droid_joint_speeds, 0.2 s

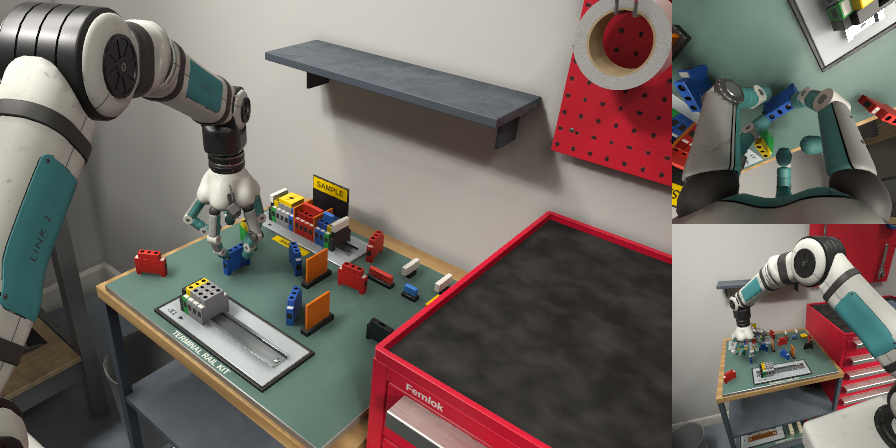R joints -26 44 76 0 60 -61, 640 284 64, 0 0 -100, 6 100 0, 44, tips 0 -37 147, 25 -8 148, 16 22 108, -16 22 108, -25 -8 148. Torso joints 594. Base. Camera 4 -411 650, 70 51 -50, 61 -80 3

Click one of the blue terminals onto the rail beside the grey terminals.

[0.00, -0.09, 0.02, 0.00, 0.07, 0.00, 0.72, 0.000, 0.000, 0.000, -0.007, 0.003, 0.000, 0.000, 0.000, 0.000, 0.000, 0.000, 0.000, 0.007, -0.002, -0.005, 0.000, 0.000, 0.000, 0.00]
